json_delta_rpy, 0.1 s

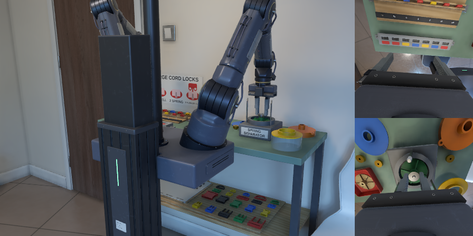R 459 -195 102, 0 0 -100, 0 -100 0, 29. L 332 415 197, 0 0 -100, 0 -100 0, 110. Base. Camera -914 -741 442, 78 57 -24, 58 -81 -2

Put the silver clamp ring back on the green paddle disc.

{"right": {"position": {"x": 0.4, "y": -0.2, "z": -1.9}, "grip": 0.17}}
